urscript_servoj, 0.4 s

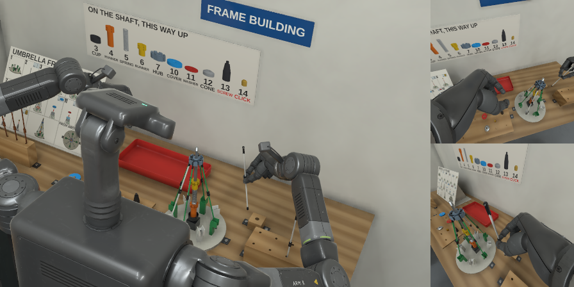R joints 56 29 -41 84 74 -63 23, 577 -67 247, -17 56 -81, 93 36 5, 0, tips 15 38 124, 17 54 125, 6 45 64, -10 42 57, -22 42 52. L joints 101 73 -84 113 88 -57 58, 490 253 380, 4 -50 -86, -100 -8 0, 6, tips 15 -32 124, 15 -62 126, 6 -44 74, -10 -40 66, -22 -39 60. Torso joints 276. Base. Camera -572 -457 1247, 74 32 -59, 44 -90 6
servoj([0.9843, 0.5107, -0.7129, 1.4732, 1.2832, -1.1001, 0.4073]) # right
rq_move(255) # right
set_thumb([0.015, 0.038, 0.124]) # right
set_index([0.017, 0.054, 0.125]) # right
set_middle([0.006, 0.045, 0.064]) # right
set_ring([-0.010, 0.042, 0.057]) # right
set_little([-0.022, 0.042, 0.052]) # right
servoj([1.7712, 1.2762, -1.4577, 1.9680, 1.5330, -0.9926, 1.0056]) # left
rq_move(240) # left
set_thumb([0.015, -0.032, 0.124]) # left
set_index([0.015, -0.062, 0.126]) # left
set_middle([0.006, -0.044, 0.074]) # left
set_ring([-0.010, -0.040, 0.066]) # left
set_little([-0.022, -0.039, 0.060]) # left
set_torso([0.276])
set_base([0.000, 0.000, 0.0000])

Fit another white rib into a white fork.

servoj([1.0998, 0.2690, -0.8107, 1.1676, 1.3084, -1.1252, 0.1070]) # right
set_thumb([0.016, 0.044, 0.122]) # right
set_index([0.018, 0.047, 0.123]) # right
set_ring([-0.011, 0.042, 0.057]) # right
set_little([-0.021, 0.041, 0.052]) # right
servoj([1.7714, 1.2777, -1.4573, 1.9700, 1.5336, -0.9923, 1.0060]) # left
set_index([0.015, -0.062, 0.125]) # left
set_middle([0.006, -0.043, 0.074]) # left
set_base([0.000, 0.000, -0.0001])
